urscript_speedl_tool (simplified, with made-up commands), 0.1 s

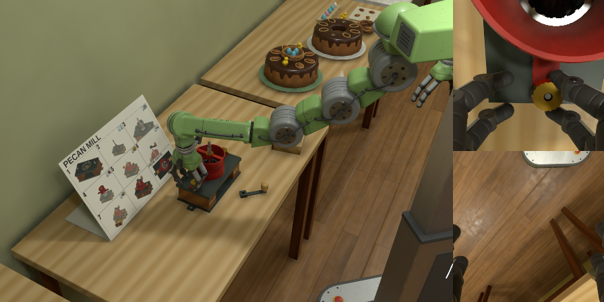R 745 996 1480, 0 100 0, -97 0 -23, 126, tips 18 -74 147, 18 74 147, -18 74 147, -18 -74 147. L -109 1161 1227, 5 100 8, 88 -1 -48, 34, tips 20 28 148, 18 -22 146, -18 -23 146, -18 26 147. Base. Camera 2078, 1 64 77, 100 -1 0

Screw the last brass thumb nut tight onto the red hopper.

right: speedl(in_tool([0.000, 0.000, 0.000, 0.00, 0.00, 0.00]), a=5)
right: rq_move(0)
right: set_thumb([0.000, 0.000, 0.000])
right: set_index([0.000, 0.000, 0.000])
right: set_middle([0.000, 0.000, 0.000])
right: set_ring([0.000, 0.000, 0.000])
left: speedl(in_tool([-0.012, 0.062, 0.003, 0.00, 0.00, 0.00]), a=5)
left: rq_move(215)
left: set_thumb([0.002, -0.009, -0.010])
left: set_index([0.000, 0.000, 0.000])
left: set_middle([0.000, 0.000, 0.000])
left: set_ring([0.000, 0.000, 0.000])
set_base([0.000, 0.000, 0.00])
